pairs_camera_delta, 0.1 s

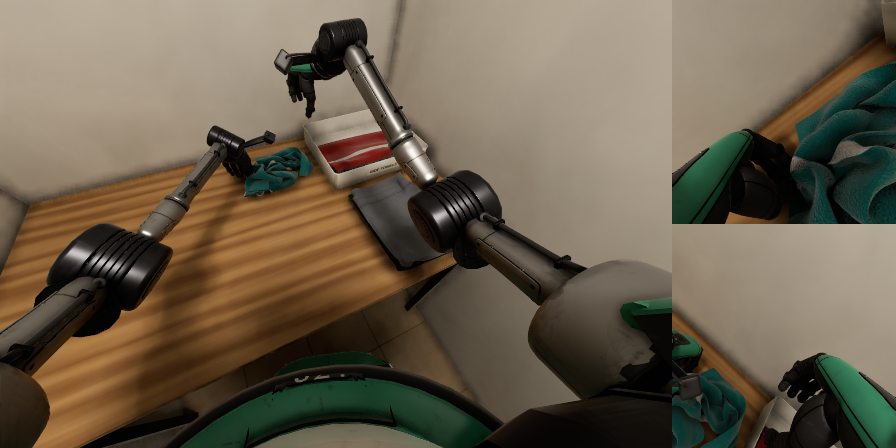R -86 -304 570, -15 40 91, -54 -80 26, 46, tips 15 16 124, 21 77 125, 4 77 125, -13 78 122, -28 80 109. L -291 -164 735, -4 56 83, 43 76 -49, 0, tips 18 -43 122, 29 -55 124, 4 -57 126, -13 -51 121, -28 -53 109. Base. Head -7 49. Camera 526, 1 -58 -82

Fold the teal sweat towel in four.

R: position x=+0 y=-1 z=+1 rotation rx=+0.0 ry=+0.2 rz=+0.0 grip=+1 thumb thumb_x=+0 thumb_y=+0 thumb_z=+0 index index_x=+0 index_y=+0 index_z=+0 middle middle_x=+0 middle_y=-1 middle_z=+0 ring ring_x=+0 ring_y=-1 ring_z=+0 little little_x=+0 little_y=-1 little_z=+0 | L: position x=+4 y=+1 z=+2 rotation rx=+0.0 ry=+0.4 rz=+0.3 grip=+1 thumb thumb_x=+2 thumb_y=-34 thumb_z=-20 index index_x=-10 index_y=+18 index_z=-9 middle middle_x=+1 middle_y=+13 middle_z=-6 ring ring_x=+0 ring_y=+1 ring_z=+0 little little_x=+0 little_y=+1 little_z=+0 | base forward=+0 left=+0 turn_left=+0.0
